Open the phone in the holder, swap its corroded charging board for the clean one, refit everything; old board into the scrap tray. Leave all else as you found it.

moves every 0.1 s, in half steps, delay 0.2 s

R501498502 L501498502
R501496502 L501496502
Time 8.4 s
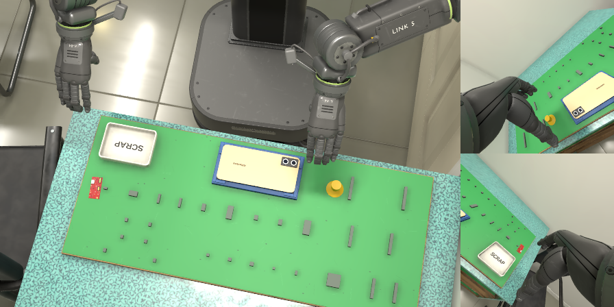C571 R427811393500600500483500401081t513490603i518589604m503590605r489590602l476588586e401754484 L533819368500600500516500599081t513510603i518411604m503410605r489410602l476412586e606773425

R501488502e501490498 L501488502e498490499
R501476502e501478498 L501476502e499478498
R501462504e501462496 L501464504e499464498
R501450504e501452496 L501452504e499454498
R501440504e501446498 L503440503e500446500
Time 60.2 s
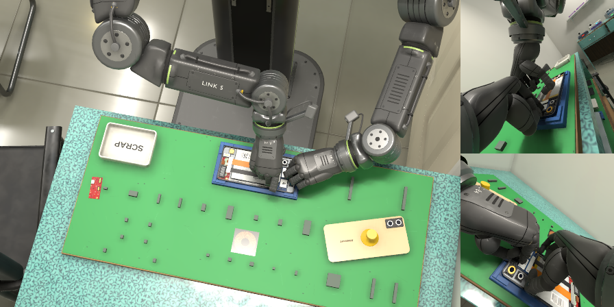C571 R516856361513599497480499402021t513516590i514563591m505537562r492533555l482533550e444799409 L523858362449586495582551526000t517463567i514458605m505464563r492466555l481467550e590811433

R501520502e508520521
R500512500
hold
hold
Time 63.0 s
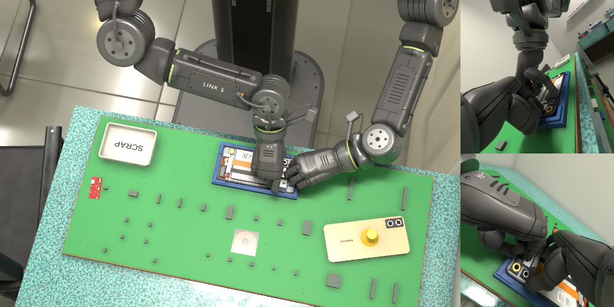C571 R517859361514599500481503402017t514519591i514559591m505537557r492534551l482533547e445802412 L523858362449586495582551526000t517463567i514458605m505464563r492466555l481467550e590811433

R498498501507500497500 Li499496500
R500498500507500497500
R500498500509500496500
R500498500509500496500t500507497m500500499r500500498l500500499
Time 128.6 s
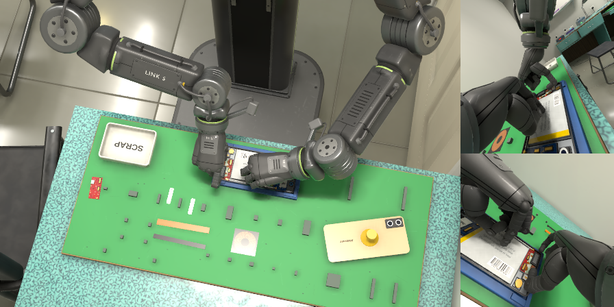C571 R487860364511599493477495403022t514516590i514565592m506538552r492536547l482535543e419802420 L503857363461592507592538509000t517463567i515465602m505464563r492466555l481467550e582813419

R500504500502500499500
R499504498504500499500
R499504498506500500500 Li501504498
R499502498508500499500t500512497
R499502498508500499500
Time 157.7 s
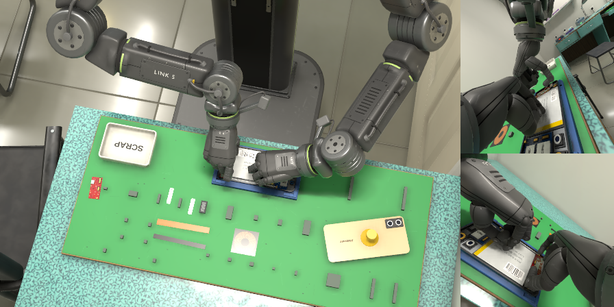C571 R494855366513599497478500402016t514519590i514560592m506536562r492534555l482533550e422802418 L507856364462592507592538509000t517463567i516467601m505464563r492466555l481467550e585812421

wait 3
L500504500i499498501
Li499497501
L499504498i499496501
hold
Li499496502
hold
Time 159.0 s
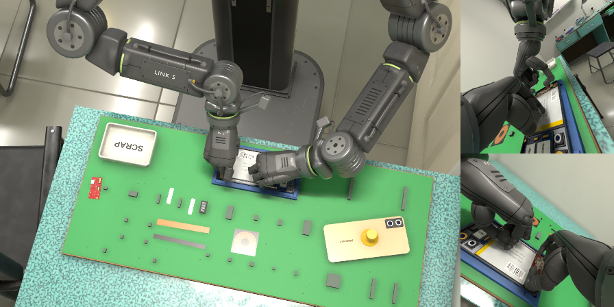C571 R494855366513599497478500402016t514519590i514560592m506536562r492534555l482533550e422802418 L507857364462592507592537509000t517463567i515464603m505464563r492466555l481467550e585812420

Li499495502
hold
Li499497501
hold
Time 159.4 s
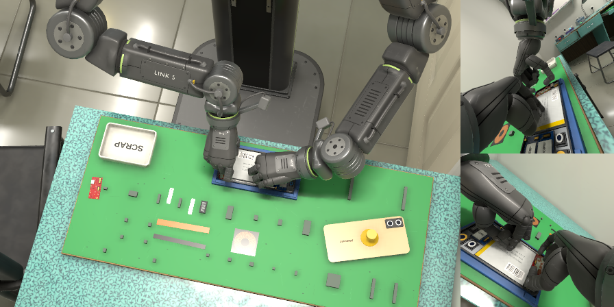C571 R494855366513599497478500403016t514519590i514560592m506536562r492534555l482533550e422802418 L507857363462592507592537509000t517463567i514459605m505464563r492466555l481467550e584812420

hold
R491512505 L501506502i500501500
R486522507 L501512504
R486528507
R491526504
hold
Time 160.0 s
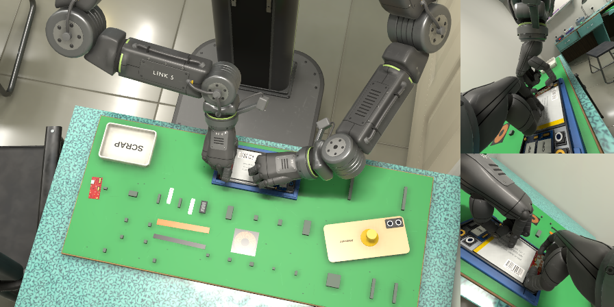C571 R492858367513599497478500402016t514519590i514560592m506536562r492534555l482533550e421802419 L507857363462592507592538509000t517463567i514458605m505464563r492466555l481467550e584812420

Li501503499
R498502501 L497510503499500498500
Rt499500500 Li501504499
hold
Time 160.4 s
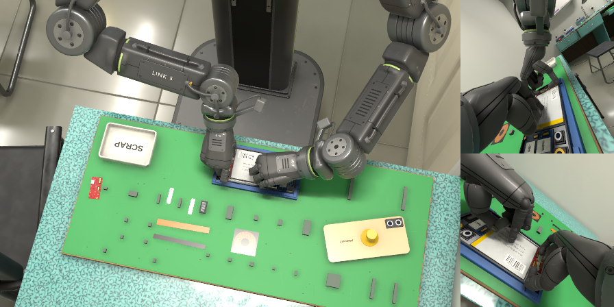C571 R492860367513599497478500403016t515519590i514560591m506536562r492534555l482533550e421803420 L507857363461592506592538509000t517463567i514457605m505464563r492466555l481467550e584812420

hold
Rt499501501i500499500 Li500505498
R500500500 L500510504
Rt498501501
hold
Li501504499
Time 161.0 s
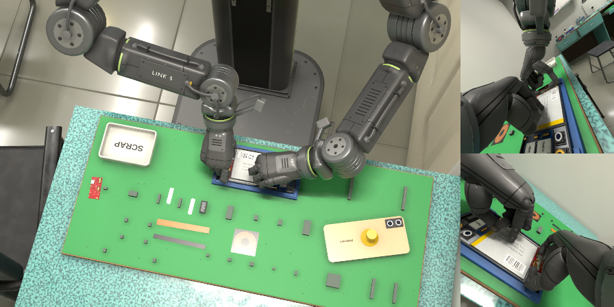C571 R492860367513599497478500403015t514520591i514559591m506536562r492534555l482533550e422803419 L507857363462592506592538509000t517463567i514458605m505464563r492466555l481467550e584812420

Ri500501500
Rt499500500 Li501506498
Li501507498
hold
hold
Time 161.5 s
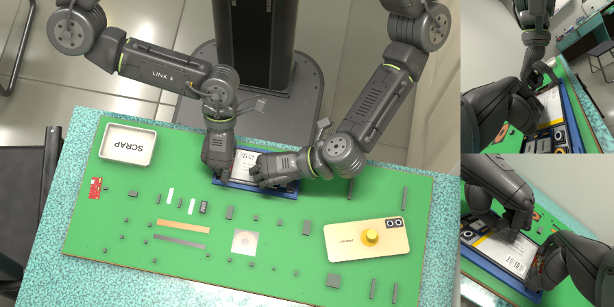C571 R492860367513599497478500403016t514520591i514559591m506536562r492534555l482533550e422803419 L507857363462592506592538509000t517463567i514458605m505464563r492466555l481467550e584812420

Rt500505500i500495500 Li501507498
hold
Rt500504500
R500502500t500502499i500498499
Rt500504498i501496498m500500498r500500499l500500499
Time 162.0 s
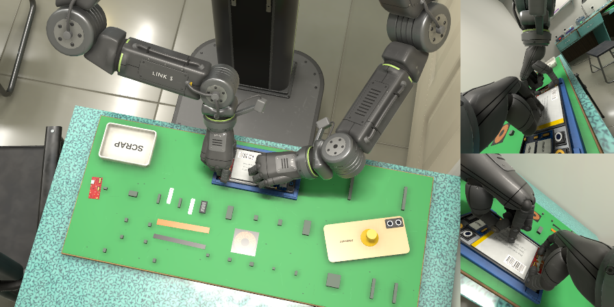C571 R492860367513599497478500403015t514520591i514558592m506536562r492534555l482533550e422803419 L507857363462592506592538509000t517463567i514459605m505464563r492466555l481467550e584812420

Rt500507497i501493497m500500497r500500497l500500498
Rl501500498 Li501508497
Rt500508497m500500497l501500498
Rm500500497r500500498l501500498
Rr500500498l500500498
Rm500500497r500500498l500500498
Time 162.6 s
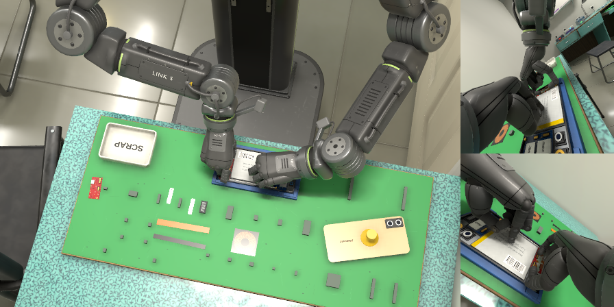C571 R492860367513599497478500403015t514520591i514558592m506537558r492534552l483533547e422803419 L507857363462592506592538509000t517463567i514459605m505464563r492466555l481467550e584812420

Rr500500498l500500498
Rm500500498r500500498
Rm500500498r500501498l500500498
Rm500501498l500501498
hold
Rm500501499r499501499
Rl500501499
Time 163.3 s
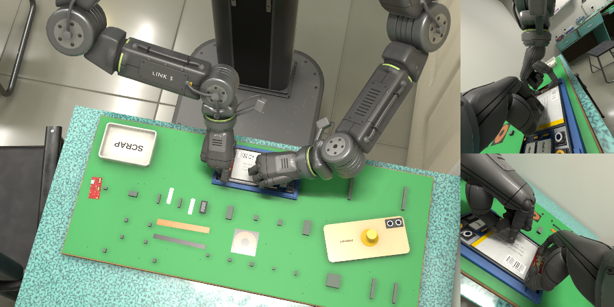C571 R492860367513599497478500403015t514520591i514558592m506538553r492535548l482534543e422803419 L507857363462592506592538509000t517463567i514459605m505464563r492466555l481467550e584812420

hold
Rr500501499
hold
hold
Rt500508498
hold
Li501508497
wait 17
Li501507497
hold
hold
hold
Li501506497
Li501505497
hold
Li501505498
Li501504498
Li501504498
Li501503498
Li500503498
Li500502499
hold
Li500501499
Li500501499
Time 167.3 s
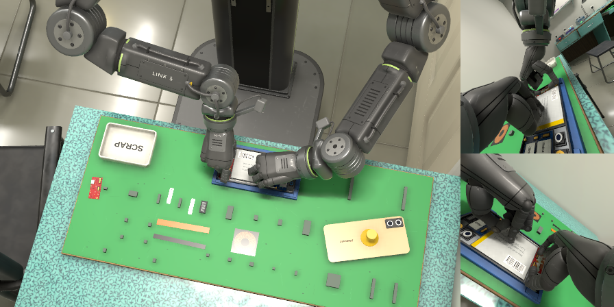C571 R492860367513599497478500403015t514520591i514558592m506538553r492536547l482535542e422803419 L507857363462592506592538509000t517463567i514460605m505464563r492466555l481467550e584812420

Li500500499
Li500500499
Li500499500
Rt500505498i501495498
Rt500501500i500499500 Li500499500
R500500500t500499500i500501500 Li500498500
R500498500 Li500498500
R500496500
Li499498500
R498494501t500501500m500499503r500500501l500499501 Li499497500
R497496499m500500505r500499503l500499504
R499498496m500500505r500497504
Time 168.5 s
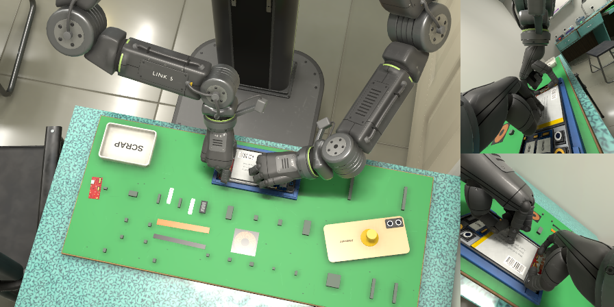C571 R492860367513599497478500403017t514519591i514559592m506538553r492536547l482535542e422803419 L507857363462592506592538509000t517463567i514459605m505464563r492466555l481467550e584812421

R499502496m500500505r500499505l501499506 Li499497500
Rm500500504
R498504501m500499504r500500503 Li499497500
R499504503 Li499496500
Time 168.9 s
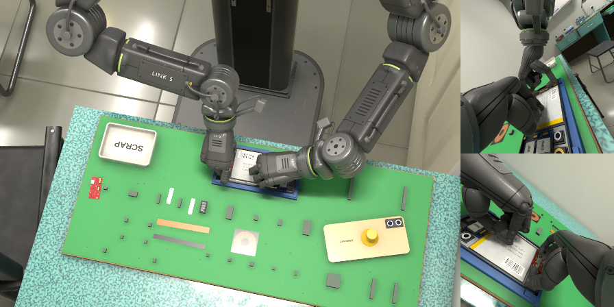C571 R492859366513599497478500403015t514520591i514559592m506537559r492534552l482533548e422803419 L507857363462592506592538509000t517463567i514458605m505464563r492466555l481467550e584812421

Rr500500502l500500501
hold
R498502501
Li499496500
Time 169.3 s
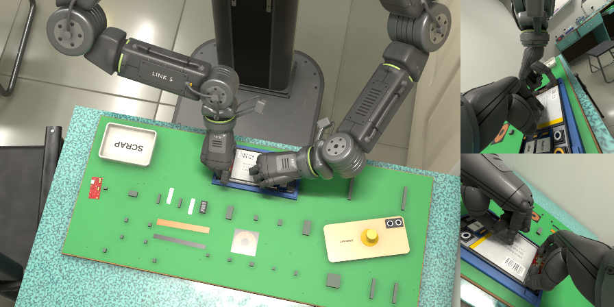C571 R492860366513599497478500402014t514521590i514559591m506536562r492534555l482533550e422803419 L507857363462592506592538509000t517463567i514458605m505464563r492466555l481467550e584812421

hold
Rt500501500i500498500
Rt500504500i500495500
Li499496500
Rt500504500i500495500 Li499496500
Ri500500499 Li499495501
Ri500501500
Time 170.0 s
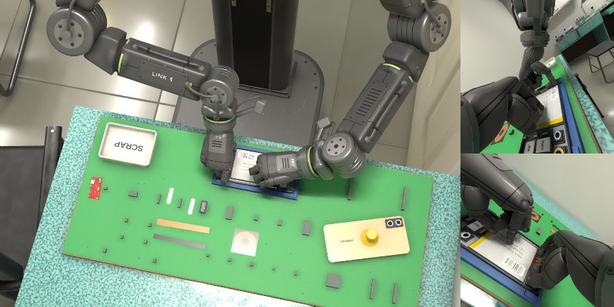C571 R492860366513599497478500402009t514524590i514555592m506536562r492534555l482533550e422803419 L507857363462592506592538509000t517463567i514458605m505464563r492466555l481467550e584812420

Rt500502501
Rt500499500i500497499
Rt500501499i501494498m500500498r500500498l500500498
Rt501504498i502491497m500500497
Rr500500498l501500498
Rm500500497r500500498l501500498
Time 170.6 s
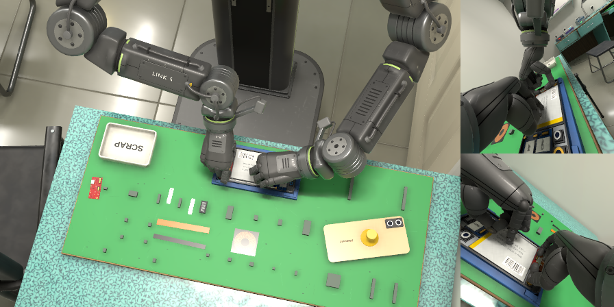C571 R492860366513599497478500403007t514526589i515554591m506536561r492534554l482533549e422803419 L507857363462592506592538509000t517463567i514458605m505464563r492466555l481467550e585812421

Rt500502500i501493497m500500497r500500498
Ri501493497r500500498l500500498 Li499494501
Rt500502500i501492497m500500497r500500498l500500498 Li499494501
Rt500497502i500499500m500500505r500500502l500500502 Li499494501
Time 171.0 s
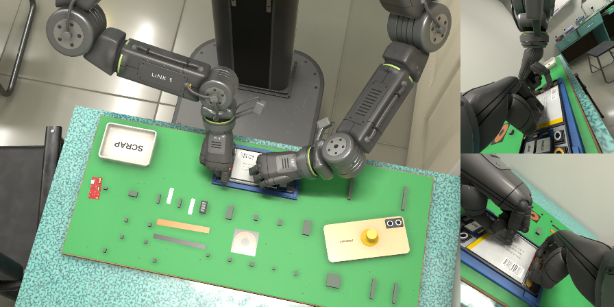C571 R491860366513599497478500403002t515530588i515553592m506536557r492534551l483533547e422803419 L507857363462592506592538509000t517463567i514458605m505464563r492466555l481467550e585812421

R499500503 L499500503500500500500i499494501
Li499494501
R498500501i500498500r500500502 L498500501
Rl500500502
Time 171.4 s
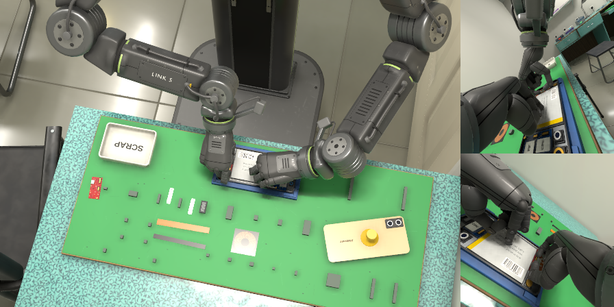C571 R491860366513599497478500403003t515529590i515553592m506536561r492534553l482533548e422803419 L507857363462592506592538509000t517463567i514457605m505464563r492466555l481467550e585812421

Rt499498501r500500502
R499500503t499492502i498505499l500500501
R499498503t499488502i498508499 Li499496500
R500496504t499487502i498509499
R502494506t499490500i499505500
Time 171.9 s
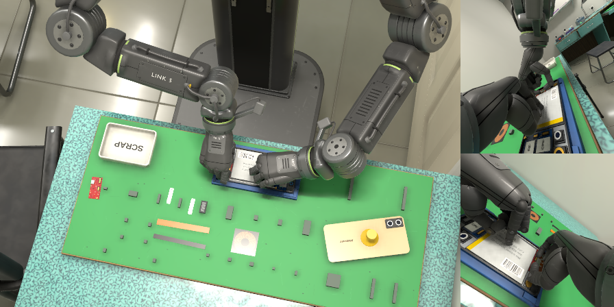C571 R491860366513599497478500403010t514523591i514556591m506536562r492534555l482533550e421803419 L507857363462592507592538509000t517463567i514457605m505464563r492466555l481467550e585812421

R503494507t499494499i500501500
R503496507t500499498 L499500503
R501498508t500504499i500499500
Rt501505500
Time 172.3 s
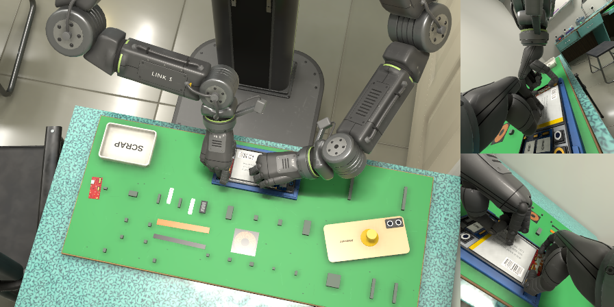C571 R492859366513599497478500403022t513514591i514560591m506536562r492534555l482533550e421803419 L507857363462592507592538509000t517463567i514457605m505464563r492466555l481467550e585812421

R499502503
R499504503
R499506503t500501500
R499506503 Li499497500
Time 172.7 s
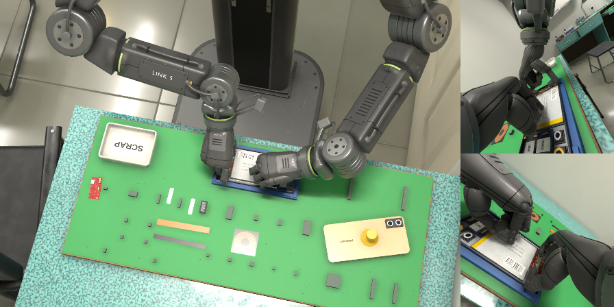C571 R492859367513599497478500403017t514518590i514560591m506536562r492534555l482533550e421803420 L507857363462592506592538509000t517463567i514457605m505464563r492466555l481467550e585812421

hold
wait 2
Rt500504500i500495500
hold
Rt500503500 Li500497500
